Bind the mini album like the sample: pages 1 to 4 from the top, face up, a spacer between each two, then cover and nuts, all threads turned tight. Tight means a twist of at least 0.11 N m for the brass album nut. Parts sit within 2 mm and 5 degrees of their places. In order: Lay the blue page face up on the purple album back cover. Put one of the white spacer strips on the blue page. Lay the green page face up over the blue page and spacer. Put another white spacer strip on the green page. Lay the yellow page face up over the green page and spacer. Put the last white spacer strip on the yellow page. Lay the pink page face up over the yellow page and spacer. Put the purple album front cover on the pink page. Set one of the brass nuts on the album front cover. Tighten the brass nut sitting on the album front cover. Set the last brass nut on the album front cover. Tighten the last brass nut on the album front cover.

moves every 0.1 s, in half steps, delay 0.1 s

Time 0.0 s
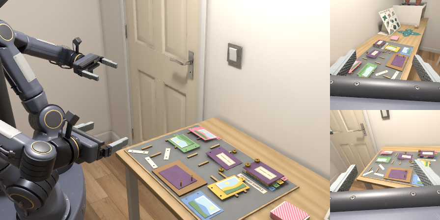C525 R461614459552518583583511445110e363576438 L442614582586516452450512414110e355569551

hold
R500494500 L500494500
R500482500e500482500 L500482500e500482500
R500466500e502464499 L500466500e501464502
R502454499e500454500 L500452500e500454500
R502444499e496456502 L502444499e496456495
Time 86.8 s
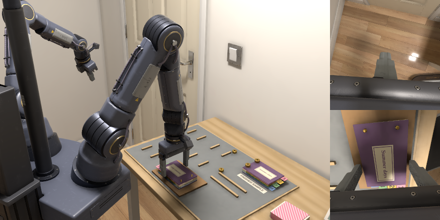C525 R507689520500600501419500441092e498557494 L408652663513590541570521432000e364557583

R505458502500504500460 L512502479501506497500
R533454518500530500460 L522504466501510497500
R561468536500562500460 L530506455501514497500
R586482553498584501460 L548510436500522496500
R601490561498600501460e523522560 L564514413501528493500
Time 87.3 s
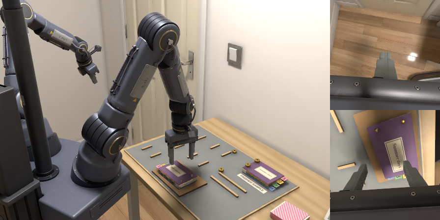C525 R515681525500600501405500468062e495554489 L414654655518590540564521426000e364556582

R606496563500604500473 L574516398500534491500
R606496563501604497500 L577518390499536489500
R605496562499604498500 L577520385498536490500
R606494563500606500500 L579520384498538490500
R609494564502606499500 L581520384496538491500
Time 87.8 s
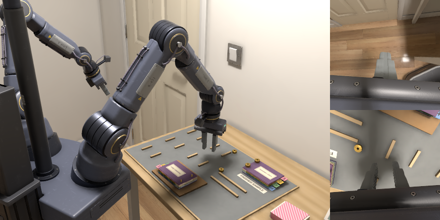C525 R546679543499600499424500565028e504565509 L436659625538587530537516408000e365554577

R605496562501604497500 L579520384496538491500e538500502
R592500557501600497500 L579520380496538491500e547502502
R575508547501586497500 L578520383497538493500
R552518531502554499500 L577518381496538491500
R530524517500520500500 L578518383494538492500
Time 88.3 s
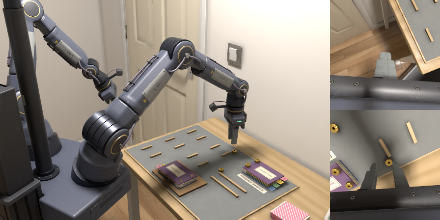C525 R567681556500600500490500599028e509578523 L455664598551585514508512401000e375554578

R511518506 L576520379494538492500
R501506502501500497500 L575520382494538492500
L572518383492536493500
L572518383493536494500
L572518383493536494500
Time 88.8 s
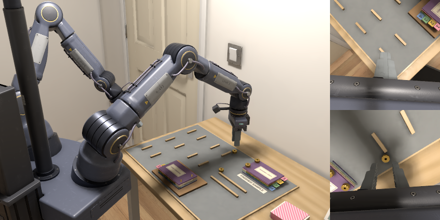C525 R570684558500600500494500600028e511583525 L475669567557582491475506403000e392559579

L574518382491538495500
L574520382491538495500
L571520386491536495500e576576527
L565520393491534495500e572582522
L557522408491530495500
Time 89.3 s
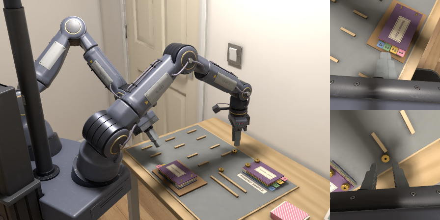C525 R570684558500600500494500600028e511583525 L497675533552578464442501418000e416578585

L542524439495518498500
L527522463
L510512484
hold
hold
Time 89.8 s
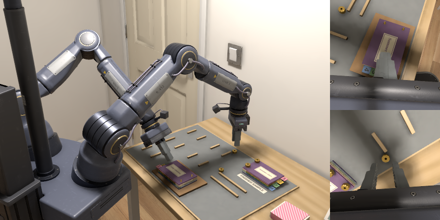C525 R570684558500600500494500600028e511583525 L503680524549577458436500423000e424587585

L498498501
hold
hold
L496500502
R496496500 L495500503
hold
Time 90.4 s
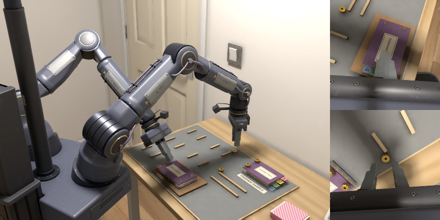C525 R570684558500600500494500600028e511583525 L503680524549577459436500423000e424587585

hold
hold
R498518501
R496538502
R496542502
R496532502500500500500
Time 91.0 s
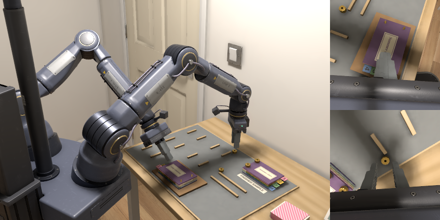C525 R569688558500600500494500600028e512585526 L503680525549577459436500423000e424587585

R497526499
R497524499
R497514499
hold
hold
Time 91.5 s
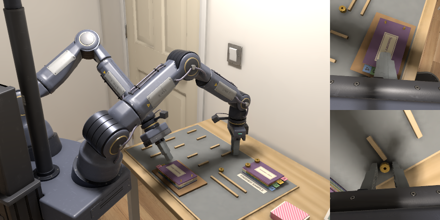C525 R569695558500600500494500600028e514589527 L503680525549577459436500423000e424587585

R497498499500500500481
hold
hold
hold
hold
hold
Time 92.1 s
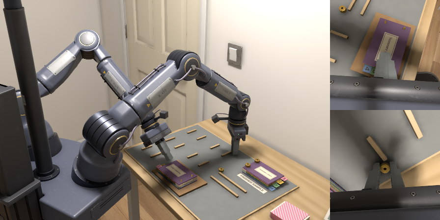C525 R569695558500600500494500600018e514589527 L503680525549577459436500423000e424587585

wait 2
R497474499
R495452498500496500500
R486438489500478500500
R473442475500454500500
R457460460500428500500
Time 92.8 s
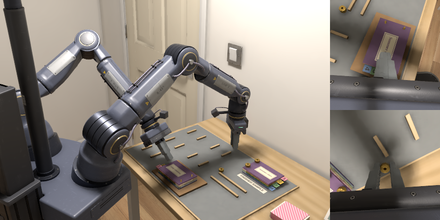C525 R568686557500600500483500599018e512584525 L503680525549577459436500423000e424587585

R446476450500406500500
R442488445500394500500
R441490444500392500500
R441490444498394501500
R440488446498392501500
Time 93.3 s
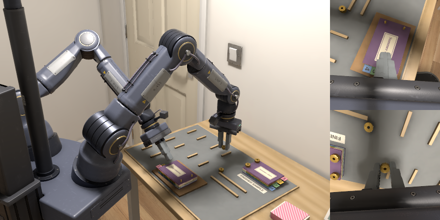C525 R552681542500600500409500542018e508567507 L503680524549577459436500423000e424587585

R440490446500394500500
R441490444500394500500
R441490444500394500500
R442488445500392500500
R439490444500390500500
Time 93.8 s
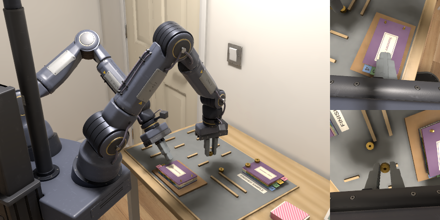C525 R539679529500600500410500457018e505561493 L503680525549577459436500423000e424587585

R442490445498394501500
R442490445498394501500
R442488445500392500500
R440490446500394500500
R440490446500392500500
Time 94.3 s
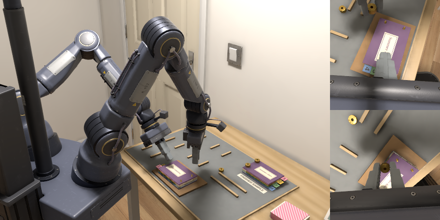C525 R524677515500600500485500401018e497555479 L503680525549577459436500423000e424587585

R446494450500394500500
R453498456500398500500
R462506465498428501500
R473512475498464501500
R485510487501486502500
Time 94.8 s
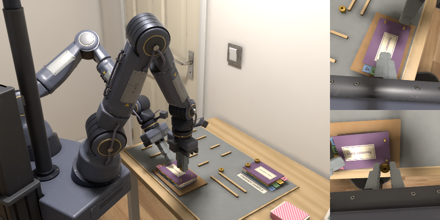C525 R512677503500600500561500421018e488551470 L503680524549577459436500423000e424587585

hold
R497498499500500500500
hold
hold
L497516499
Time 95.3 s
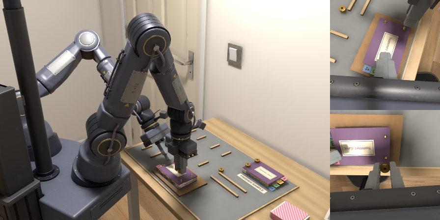C525 R511678503500600500563500423018e489551470 L503680525549577459436500423000e424587585

L497532499
L497532499
L498520501
L496514502
L496512500
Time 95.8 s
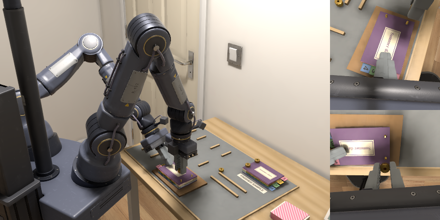C525 R511678502500600500563500423018e489551470 L503687525549577459436500423000e427590584

hold
L497508499
hold
hold
R499518498500496500500
R502536499500492500500
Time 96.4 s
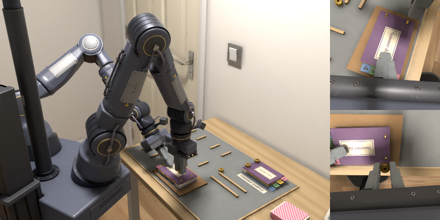C525 R511678503500600500563500423018e489551470 L503687525550576458436500423000e427590585

R502538499500492500500
R500526500
R497518499501498497500
R497512499
R497506499
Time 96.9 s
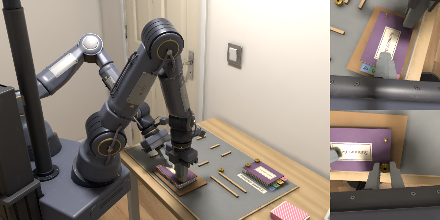C525 R512687502500600500567500426018e498556475 L503687525550576458436500423000e427590585

hold
hold
R497500499500546500500
R497500499500594500500
R498500501500618500500
R498500501500616500500
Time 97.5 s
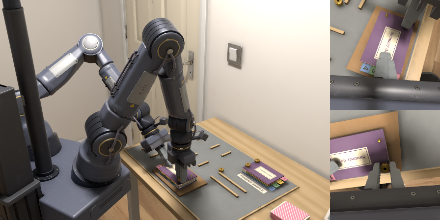C525 R512687502500600500540500408018e498555476 L503687525550576458436500423000e427590585

R498500501500618500500
R498500501500618500500e495496527
R498500501500620500500
R498500501500618500500
R498500501500618500500
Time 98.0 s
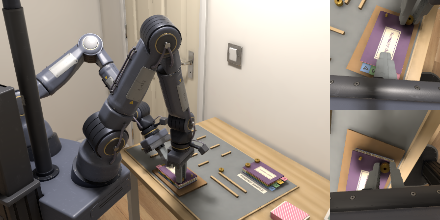C525 R512687502500600500440500420018e496554482 L503687525550576458436500423000e427590585

R498500501500620500500
R498500501500618500500
R498500501500618500500
R499500503500618500500
R499500503500616500500e491498533
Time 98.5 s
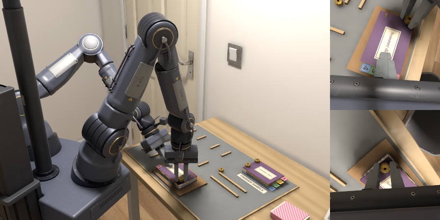C525 R512687502500600499401500513018e494553488 L503687525550576458436500423000e427590585

R499500503502618499500
R499500503502618499500
R501500502502618499500
R501500502500618500500
R500500500500618500500
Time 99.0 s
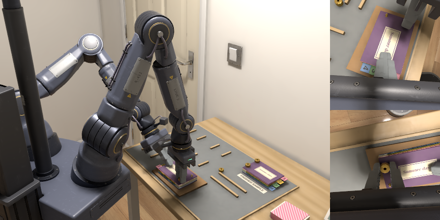C525 R512687502500600500462500593018e492553495 L503687525550576458436500423000e427590585

R500500500499616498500
R500500500499620498500
R500500500499616498500
R500500500500616500500e486508546
R500500500502618499500
